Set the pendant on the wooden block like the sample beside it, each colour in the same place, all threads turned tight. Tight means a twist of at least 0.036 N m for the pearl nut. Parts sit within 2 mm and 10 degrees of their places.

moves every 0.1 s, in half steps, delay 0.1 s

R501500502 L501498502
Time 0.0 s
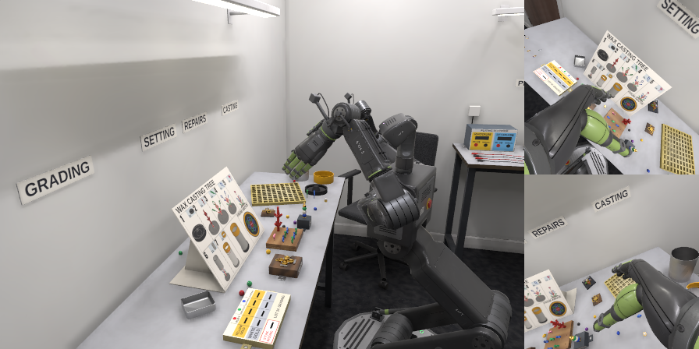C519 R558592655442558442430503572096t515488623i521606624m504606625r487607622l472604602e635617710 L526583539482561577575459551096t515512623i521394624m504394625r487393622l472396602e585601476

R501496502 L501496502
R499488503e500488500 L499488503e500488500
R499476503e500478500 L500476504e500476500
R500466504e500468500 L500464504e500466500
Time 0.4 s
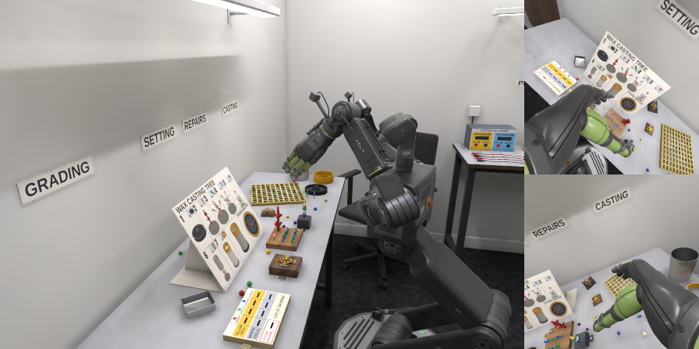C519 R558590655442558442430503572096t515488623i521606624m504606625r487607622l472604602e635614710 L526580539482561577575459551096t515512623i521394624m504394625r487393622l472396602e585598476

R502458504e500460500 L501456502e501458502
R501448502e499452498 L501448502e502450504
R501450502e497454499 L499450503e501452502
R499454503e499456498 L499452503e498454501
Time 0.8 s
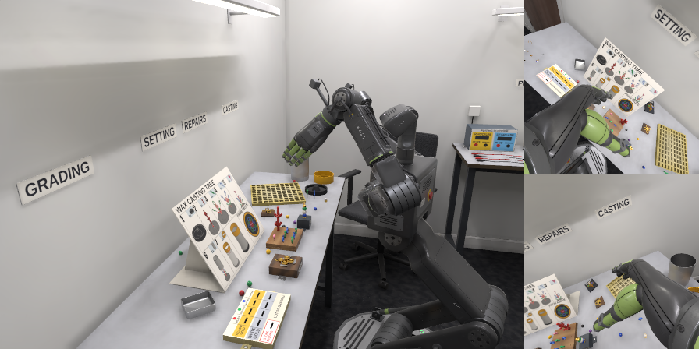C519 R558579655442558442430503572096t515488623i521606624m504606625r487607622l472604602e635605710 L526570539482562577575459551096t515512623i521394624m504394625r487393622l472396602e585588477

R499460503e501460502 L501458502e499460498
R499458503e500458500 L502456504e500458500
R502458504e500458500 L502456504e500458500
R502458504e500458500 L501458502e500460500
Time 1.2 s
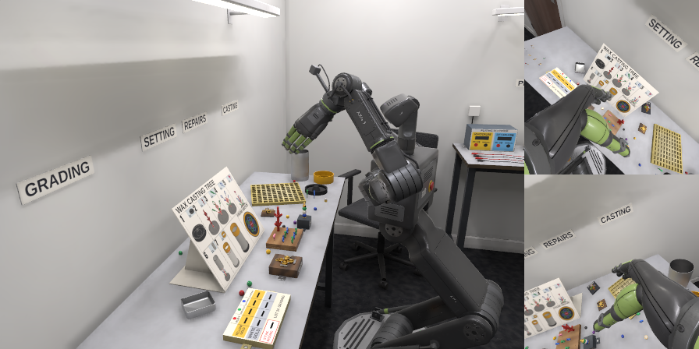C519 R558570655443558442430503572096t515488623i521606624m504606625r487607622l472604602e635595710 L526561539482562577575459551096t515512623i521394624m504394625r487393622l472396602e585579477

R501458502e500458500 L501456502e500460500
R501460502e500460500 L499458503e500460500
R501458502e500460500 L499458503e500460500
R501460502e501460502 L501460502e499462498
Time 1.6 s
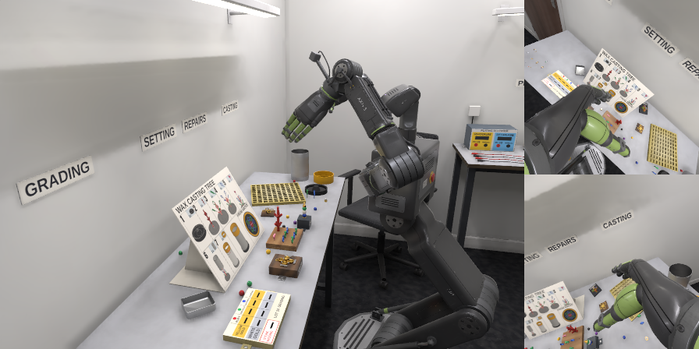C519 R558563655443558442430503572096t515488623i521606624m504606625r487607622l472604602e635589710 L526553539482561577575459551096t515512623i521394624m504394625r487393622l472396602e585573477

R501458502e500458500 L502458504e499460498
R501456502e500458500 L502456504e500456500
R502456504e500458500 L501456502e500458500
R502458504e500458500 L501456502e500458500
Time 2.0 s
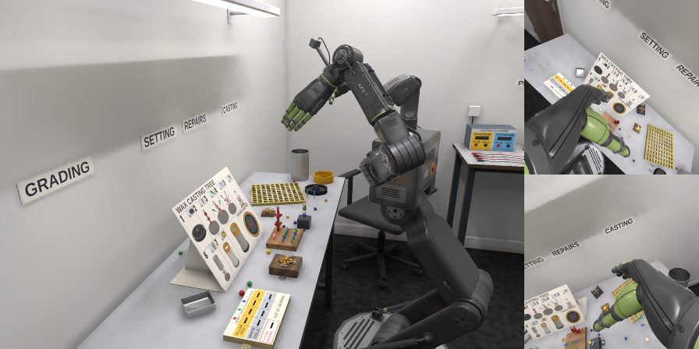C519 R558552655442558442430503572096t515488623i521606624m504606625r487607622l472604602e635577710 L526543539482561577575459551096t515512623i521394624m504394625r487393622l472396602e585561477

R501458502e500458500 L501456502e500458500
R501460502e503460501 L503458501e499460498
R501468502e503464503 L503466501e498466496
R503480501e503476503 L502480504e498478496
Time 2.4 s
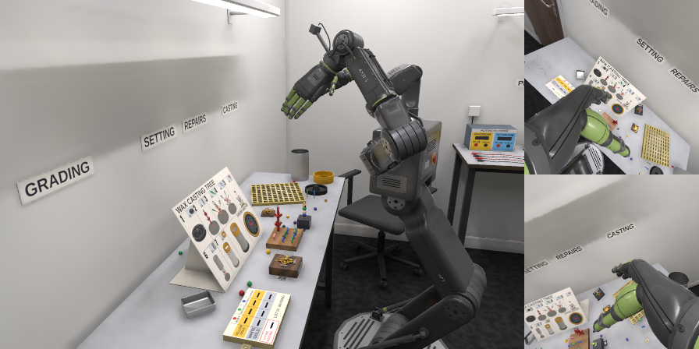C519 R558544655442558442430503572096t515488623i521606624m504606625r487607622l472604602e635569710 L526534539482561577575459551096t515512623i521394624m504394625r487393622l472396602e585553476

R503490501 L502492504
hold
hold
hold
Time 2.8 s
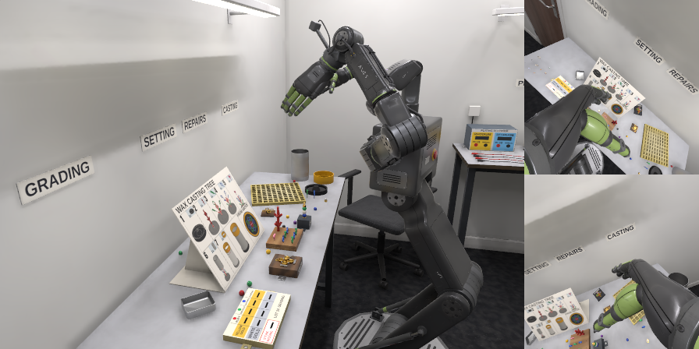C519 R558543655442558442431503572096t515488623i521606624m504606625r487607622l472604602e636568710 L526534539482561577575459551096t515512623i521394624m504394625r487393622l472396602e585552476

L503496501
hold
Ri499500500m500493500r500499500
Ri497500500m500467494r500480501l501492504
Ri495500500m501444473r501448487l503463506
Ri495500500m502449457r502437457l507439486
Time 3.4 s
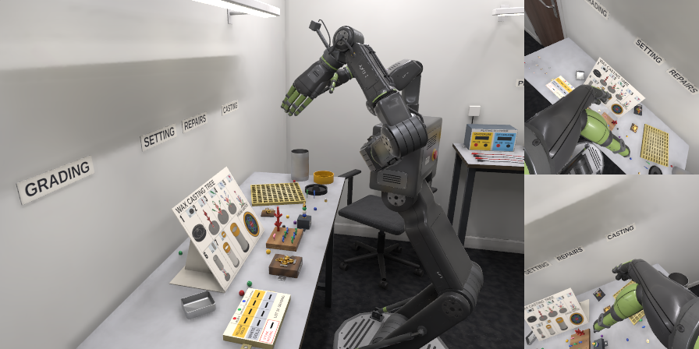C519 R558543655442558442430503572086t515488623i518605624m505572618r488583622l473592608e635568710 L526534539482561577575459551096t515512623i521394624m504394625r487393622l472396602e585552476

Rm501472460r502457447l506446460
Rr502485460l505472455
Rm501498493r501499486l501496473
Rm501499495r500500498l500500491
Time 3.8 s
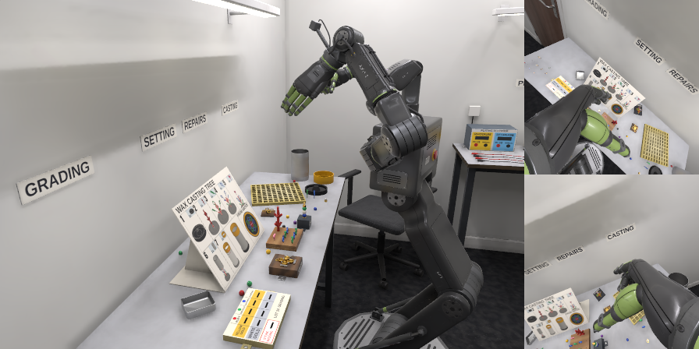C519 R558543655442558442430503572072t515488623i515605624m506544579r490540569l479538565e635568710 L526534539482561577575459551096t515512623i521394624m504394625r487393622l472396602e585552476

Rr500500498
Rr500501497l500500498
Rr500500498
Rr500500498l500500498
Rr500500499l500500498
hold
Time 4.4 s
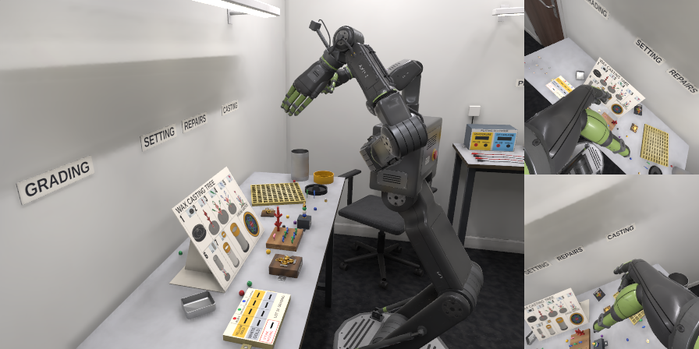C519 R558543655442558442430503572072t515488623i515605624m507543575r490540566l479539561e635568710 L526534539482561577575459551096t515512623i521394624m504394625r487393622l472396602e585552476

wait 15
R502500499
R502502495496496500500
R502502486492492497500
R504502476488488497500e498504501
R505504467483484497500e503502501
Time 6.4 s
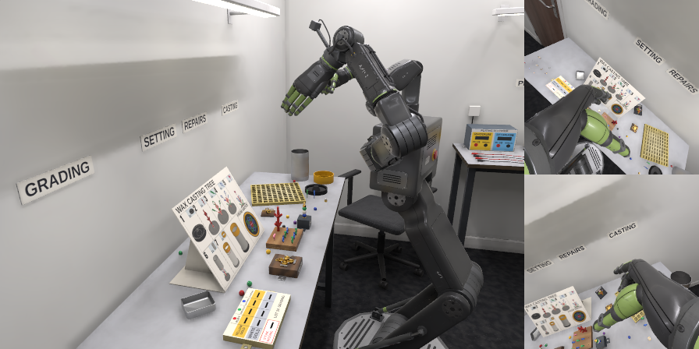C519 R558543653445557439429505570072t515488623i515605624m507543575r490540566l478539560e635568710 L526534539482561577575459551096t515512623i521394624m504394625r487393622l472396602e585552476

R508504459480480494500e501506502
R511502451475478494500e496508500
R514500445470474492500e494512501
R519496441465472490500e494512501
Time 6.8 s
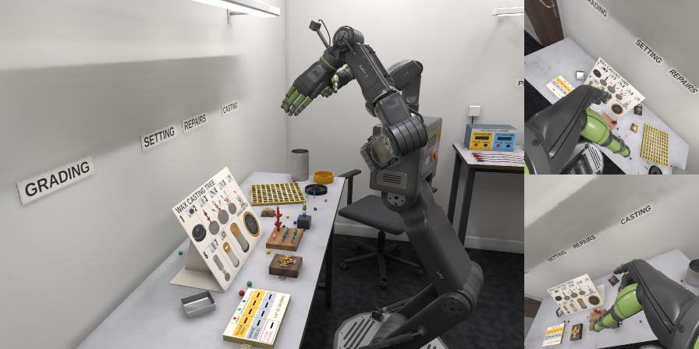C519 R560544642458546422419520555072t515488623i515605624m507543575r490540566l478539560e634570710 L526534539482561577575459551096t515512623i521394624m504394625r487393622l472396602e585552476

R524488438457470487500e493510499
R529482438453470484500e494514501
R532472441448468482500e494516501
R535462447442468480500e494518501
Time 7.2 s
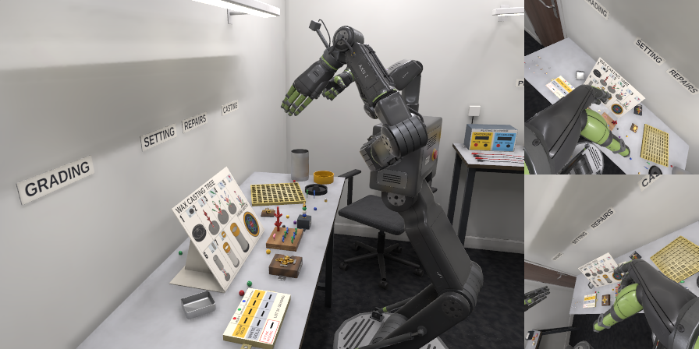C519 R566540627482521404413542526072t515488623i515605624m507543575r490540566l478539560e633572710 L526534539482561577575459551096t515512623i521394624m504394625r487393622l472396602e585552476

R536450455436470476500e494518501
R535440466432472472500e494520501
R528432480428472467500e491522500
R518428496423474463500e490522498
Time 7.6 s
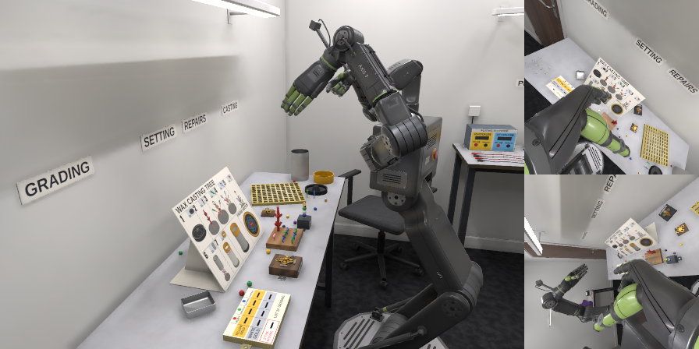C519 R574527618503474403423561482072t515488623i515605624m507543575r490540566l478539560e631576710 L526534539482561577575459551096t515512623i521394624m504394625r487393622l472396602e585552476

R506426513422476459500e490522498
R490430527420478451500e490522498
R470438536421478442500e485520496
R449460541422480437500e484520494
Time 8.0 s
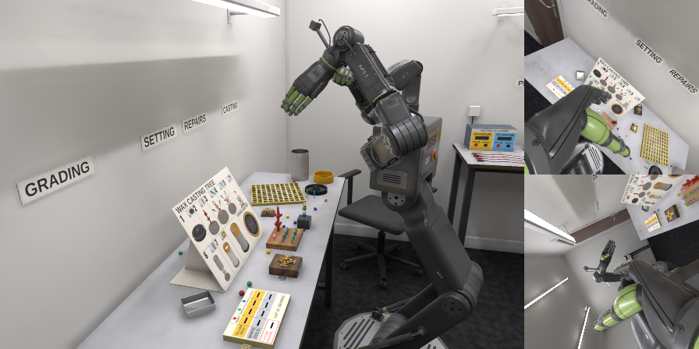C519 R573510622498424435451558434072t515488623i515605624m507543575r490540566l478539560e629580710 L526534539482561577575459551096t515512623i521394624m504394625r487393622l472396602e585552476

R427480542423482428500e481516491
R411506541426482420500e479516492 Le503500501
R400532537430484415500e478514490
R393562531435488411500
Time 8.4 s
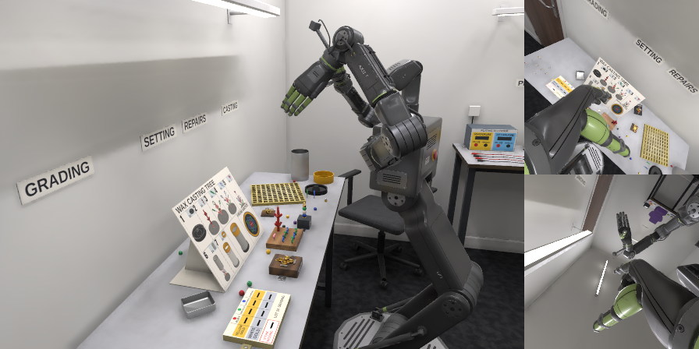C519 R554507632456413480488528405072t515488623i515605624m507543575r490540566l478539560e625583708 L526534539482561577575459551096t515512623i521394624m504394625r487393622l472396602e585552476

R394590522438490408500e481512491
R404612511444492407500e481516491
R417634501450494404500e480514489
R436648490453494403500e482510490
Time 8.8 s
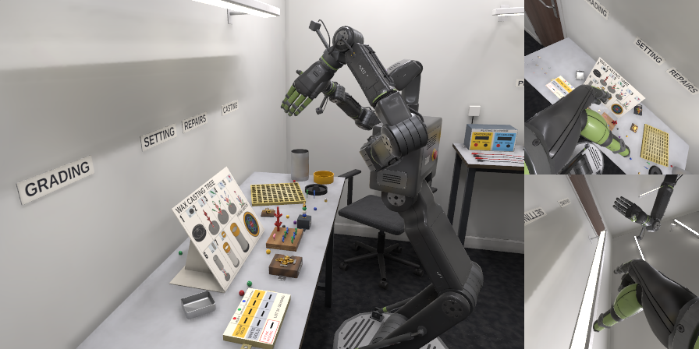C519 R530530637409459505500487401072t515488623i515605624m507543575r490540566l478539560e620586706 L526534539482561577575459551096t515512623i521394624m504394625r487393622l472396602e585552476

R458658480458496405500e482506489
R483660473466496406500e485510491
R507658466473496407500e485510491
R527652463477496412500e484510490
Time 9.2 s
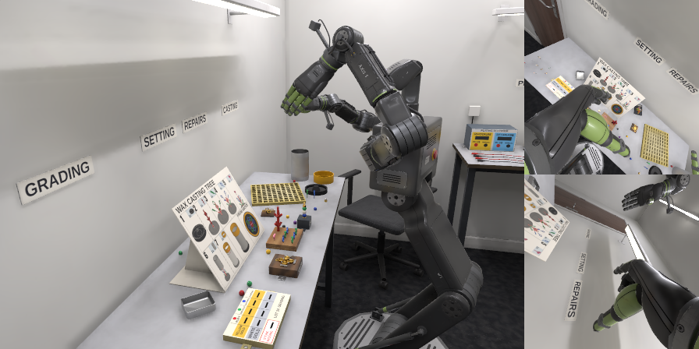C519 R521567632405530504484463408072t515488623i515605624m507543575r490540566l478539560e617589704 L526534539482561577575459551096t515512623i521394624m504394625r487393622l472396602e585552476

R544640462482498413500e484506490
R559626462487496418500
R569608464489496424500
R576594469493494428500
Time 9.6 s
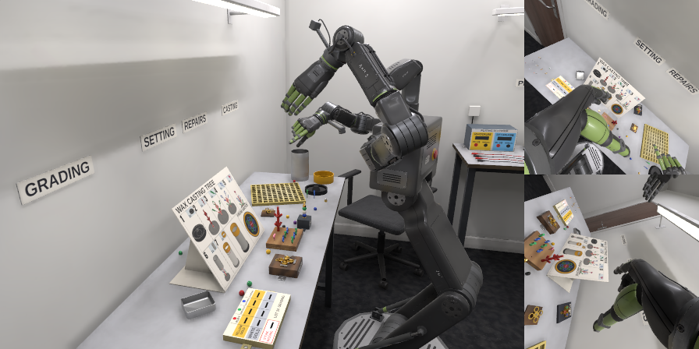C519 R533599623441581495464469412072t515488623i515605624m507543575r490540566l478539560e614591702 L526534539482561577575459551096t515512623i521394624m504394625r487393622l472396602e585552476

R578576473497494435500
R576560478498494444500
R573548482498494448500
R567536487500494456500
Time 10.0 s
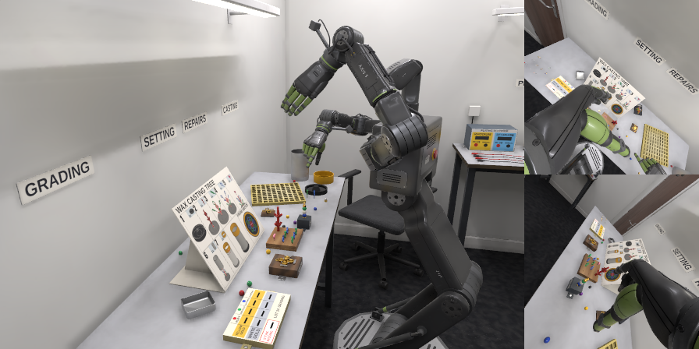C519 R551616617483598492457485411072t515488623i515605624m507543575r490540566l478539560e612592700 L526534539482561577575459551096t515512623i521394624m504394625r487393622l472396602e585552476

R559528490500494462500
R548518494501496469500
R538512496503496477500
R525506497501496484500
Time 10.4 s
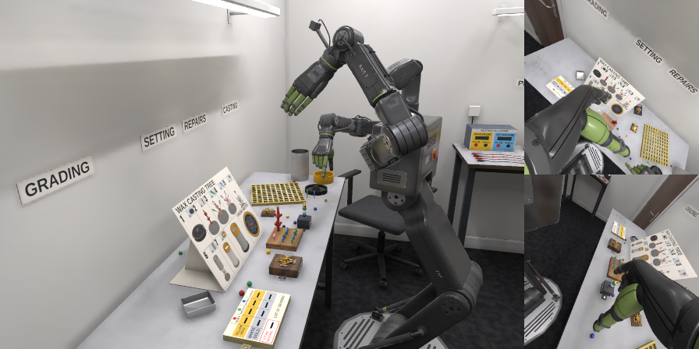C519 R563622615510599492458497409072t515488623i515605624m507543575r490540566l478539560e611593699 L526534539482561577575459551096t515512623i521394624m504394625r487393622l472396602e585552476

R515502500500498491500
R507500501
hold
hold
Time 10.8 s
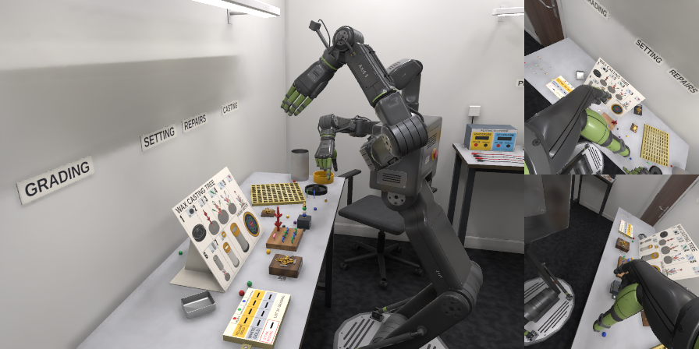C519 R566623615516598493459500409072t515488623i515605624m507543575r490540566l478539560e611593699 L526534539482561577575459551096t515512623i521394624m504394625r487393622l472396602e585552476

hold
hold
hold
R503498501
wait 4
R481508498t500505502i500490502
R459520492t500512501i500483498
R439530486i500484497
R426536483t500511499i500487489
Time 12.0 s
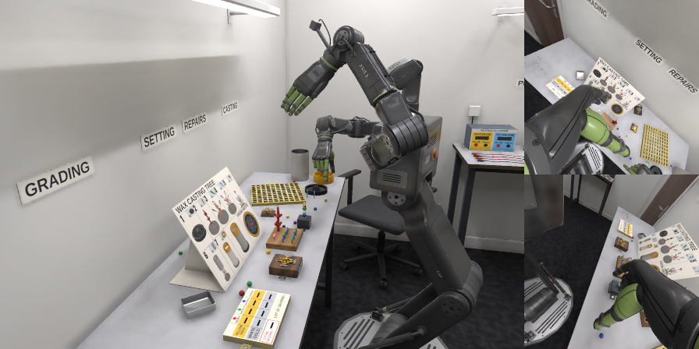C519 R560625614516598493459500409057t515496625i515591624m507543575r490540566l478539560e606595695 L526534539482561577575459551096t515512623i521394624m504394625r487393622l472396602e585552476

R419540482t500510494i501488485
R417542483t500512487i501489487
R420546484t500512484i501490493
R425552486t501511487i500498498
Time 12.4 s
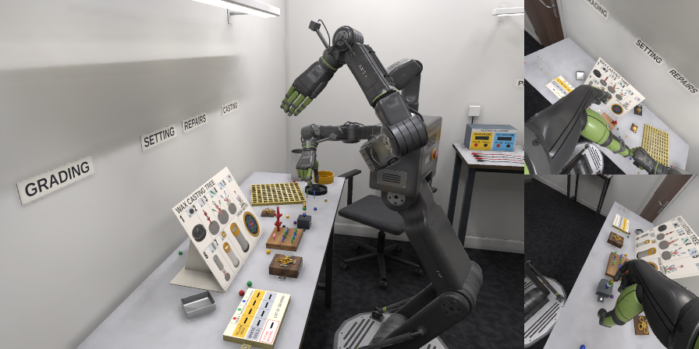C519 R542634610517598493459500409034t516511616i516576608m507543575r490540566l478539560e597600684 L526534539482561577575459551096t515512623i521394624m504394625r487393622l472396602e585551476

R434562486t501510495i500498500e467518447
R444572488t500504500i501495499m500500498r500500499l501501499e472508453
R455580492t500502499i500497500m500500499r500500501e477516455
R464578494t500502499i500498500r500500501e484528455
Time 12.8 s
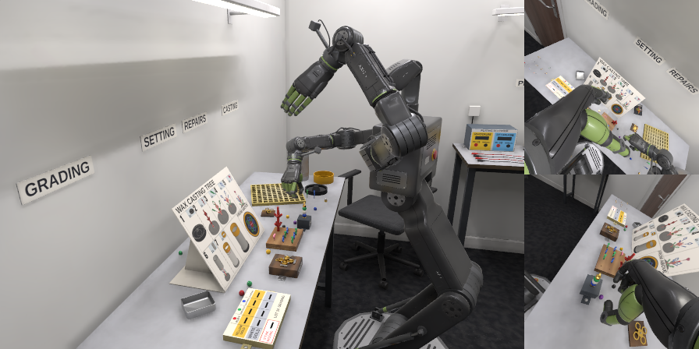C519 R528649606517598493459500409022t516521608i517571607m507544574r490540566l479539559e590603673 L526534539482562577575459551096t515512623i521394624m504394625r487393622l472396602e585551476

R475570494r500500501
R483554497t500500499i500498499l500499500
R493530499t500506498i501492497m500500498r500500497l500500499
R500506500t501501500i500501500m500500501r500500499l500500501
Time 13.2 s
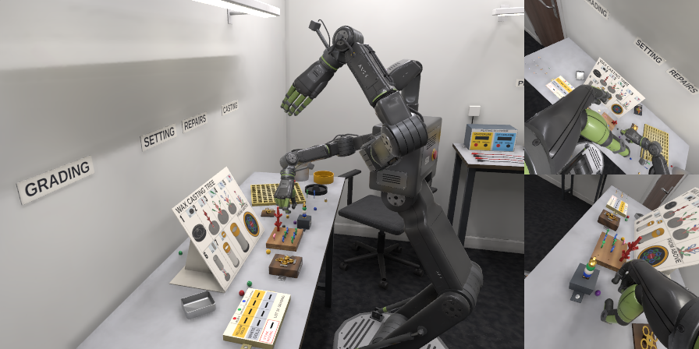C519 R523663605517598493459500409019t516522606i517569607m507543574r490540566l479539559e589609666 L526534539482562577575459551096t515512623i521394624m504394625r487393622l472396602e585551476

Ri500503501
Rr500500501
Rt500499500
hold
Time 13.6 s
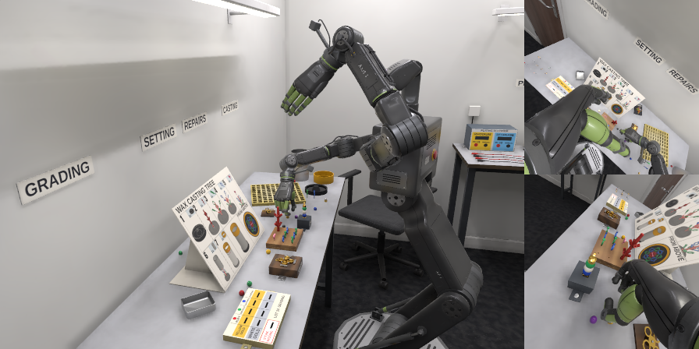C519 R523663605516598493459500409018t517524606i517570607m507543575r490540566l479539560e589609666 L526534539482562577575459551096t515512623i521394624m504394625r487393622l472396602e585551476

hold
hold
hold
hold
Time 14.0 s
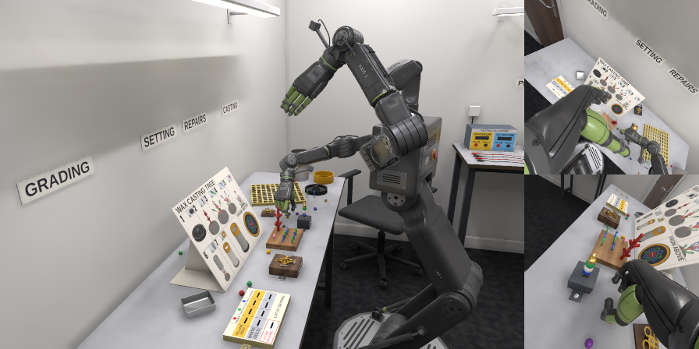C519 R523663605516598493459500409019t517523606i517570607m507543575r490540566l479539560e589609666 L526534539482561577575459551096t515512623i521394624m504394625r487393622l472396602e585551476

R508500518500504500500
R515502537500506500500
R520504553500508500500
R522504554500508500500
R518512544500508500500
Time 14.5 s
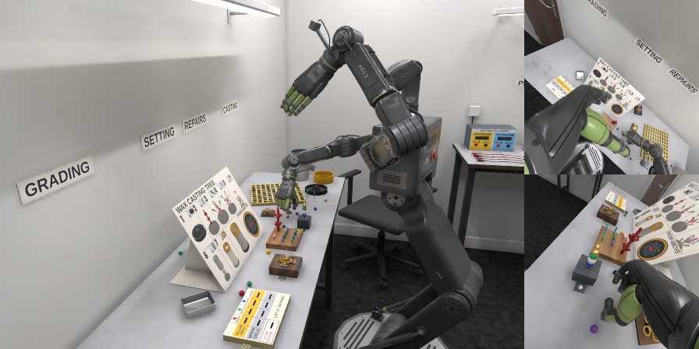C519 R525664612516598492456500410019t517524606i517570607m507543575r490540566l479539560e592610672 L526534539482561577575459551096t515512623i521394624m504394625r487393622l472396602e585551476

R513518529500506500500
R508512514500504500500
hold
hold
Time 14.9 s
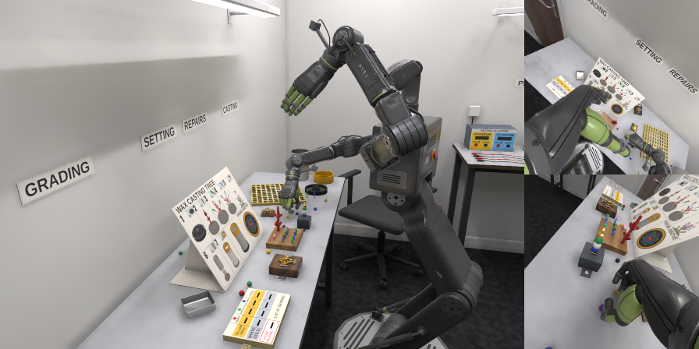C519 R527667619515598491451500413019t517523606i517570607m507543575r490540566l479539560e597612678 L526534539482562577575459551096t515512623i521394624m504394625r487393622l472396602e585552476

hold
hold
hold
hold
hold
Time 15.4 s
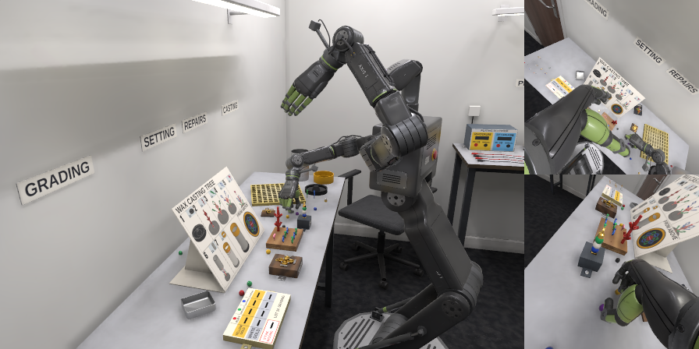C519 R527667619515598491451500413019t517523606i517570607m507543575r490540566l479539560e597612678 L526534539482561577575459551096t515512623i521394624m504394625r487393622l472396602e585552476

R503496505500512500500e506492513
R504496509500526500500
R507494515498538501500
R509494516498544501500
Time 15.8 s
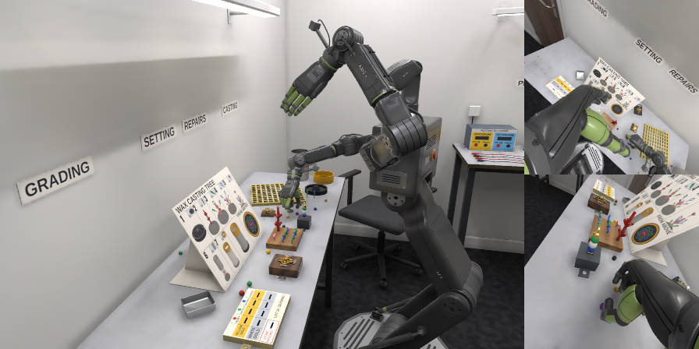C519 R528667620514598490441500419019t517523606i517570607m507543575r490540566l479539560e598611681 L526534539482561577575459551096t515512623i521394624m504394625r487393622l472396602e585552476

R508492518500548500500
R508494516500550500500e519476533
R508494516500550500500e517478527
R509494516500550500500
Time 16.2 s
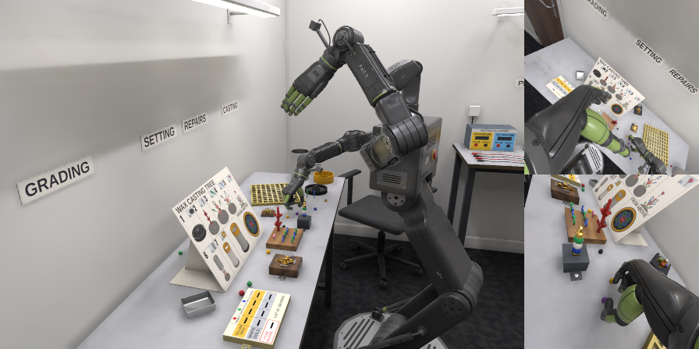C519 R529666623509598485416500446019t517523606i517570607m507543575r490540566l479539560e604608689 L526534539482562577575459551096t515512623i521394624m504394625r487393622l472396602e585552476

R510494517500550500500
R510498517500548500500
R506504513500538500500
R503510505500526500500
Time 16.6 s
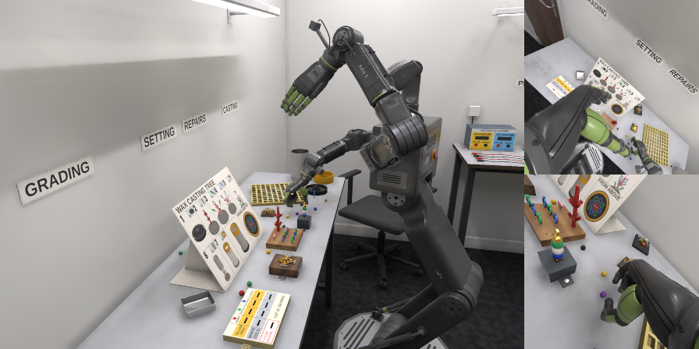C519 R530666627503598483402500481019t517523606i517570607m507543575r490540566l479539560e608608693 L526534539482561577575459551096t515512623i521394624m504394625r487393622l472396602e585552476

R502510504500514500500
hold
hold
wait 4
R503508492
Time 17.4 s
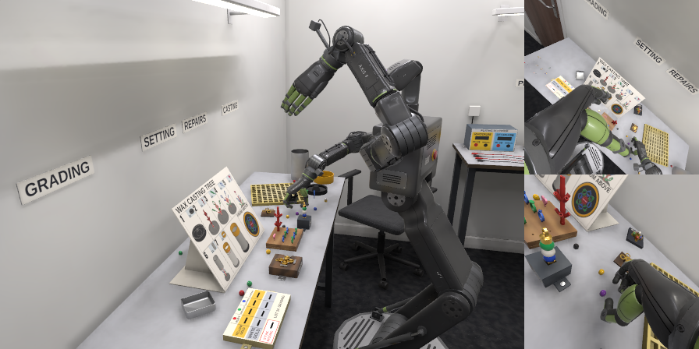C519 R530667627502598483401500487019t517523606i517570607m507543575r490540566l479539560e609610692 L526534539482561577575459551096t515512623i521394624m504394625r487393622l472396602e585552476

R507518486
R506524489
R505522496
R503520501
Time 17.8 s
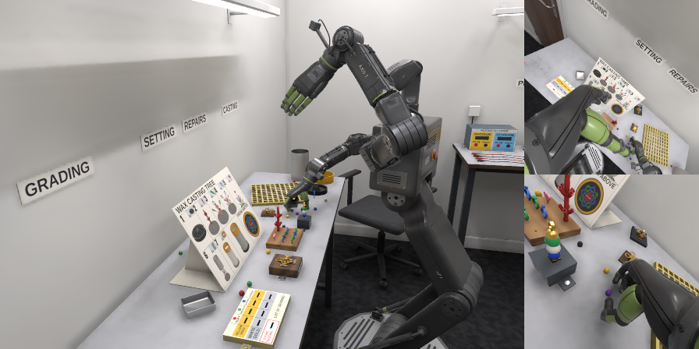C519 R531671625502598483401500487019t517523606i517570607m507543575r490540566l479539560e608613691 L526534539482561577575459551096t515512623i521394624m504394625r487393622l472396602e585552476

R503518501
hold
hold
hold
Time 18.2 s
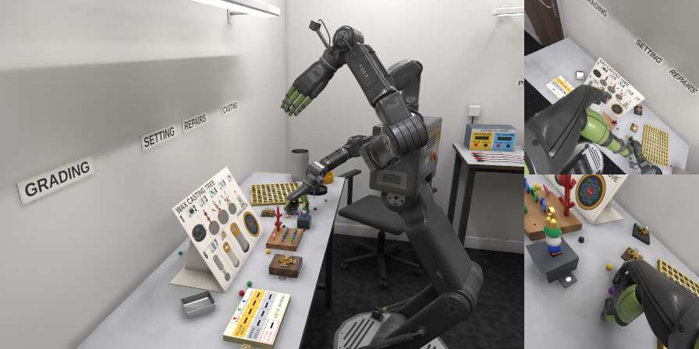C519 R531674625502598483401500487019t517523606i517570607m507543575r490540566l479539560e609615690 L526534539482561577575459551096t515512623i521394624m504394625r487393622l472396602e585552476

hold
hold
R501504502
R501508502
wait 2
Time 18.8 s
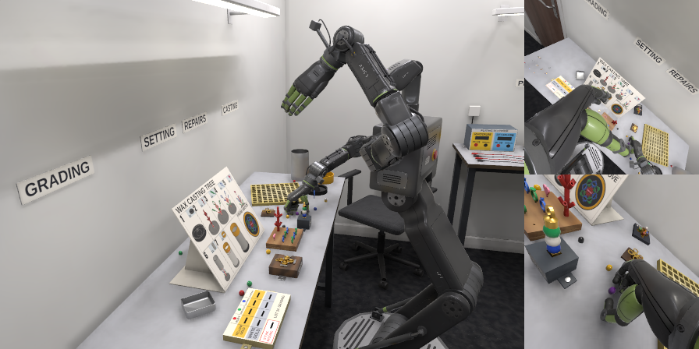C519 R531675625502598483401500487019t517524606i517570607m507543575r490540566l479539560e609615690 L526534539482561577575459551096t515512623i521394624m504394625r487393622l472396602e585552476

Ri499500501
Rt499500501
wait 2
R501502502
R500496500t500505501i500495500
hold
R500496500i501495500
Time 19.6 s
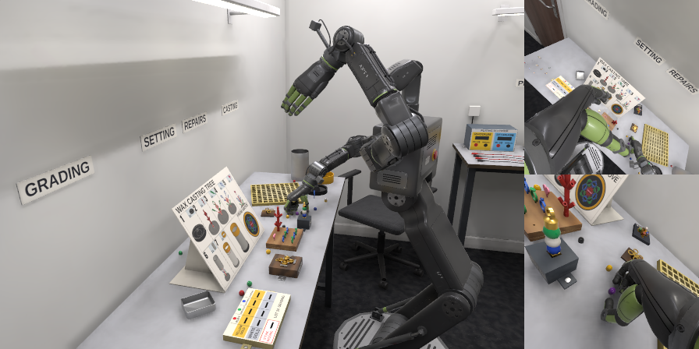C519 R530674625502598483401500487015t517526607i517568608m507543575r490540566l479539560e608615690 L526534539482561577575459551096t515512623i521394624m504394625r487393622l472396602e585552476

Ri501495500
Rt501501499i501495500
Rt500502499i500495500
Rt500503500i500495500
